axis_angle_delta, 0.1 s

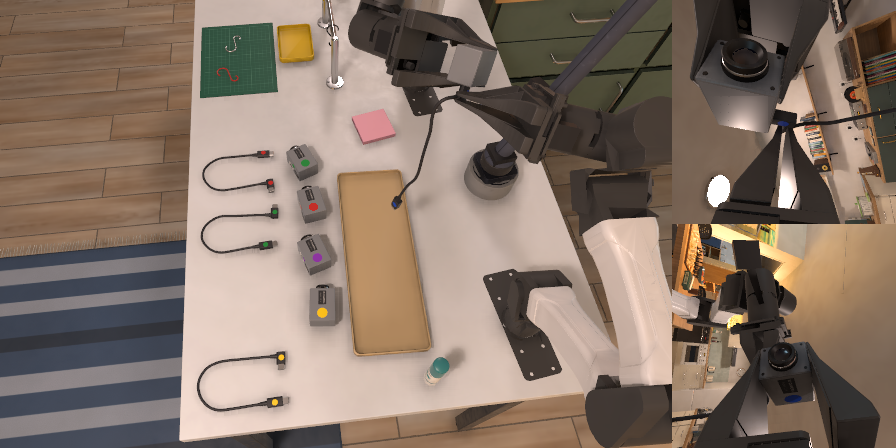R 142 47 388, -44 84 31, -32 -47 82, 45. L 186 98 390, 91 -39 13, 31 46 -83, 6. Camera 453 488 859, -12 -47 -87, -97 24 1

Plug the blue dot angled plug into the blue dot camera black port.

right position: 0.1 0.1 -0.1; rotation: -0.42 0.81 0.40 0.1; gripper: 3.4
left position: 0.1 0.1 -0.1; rotation: 0.74 -0.07 0.67 0.4; gripper: 0.0
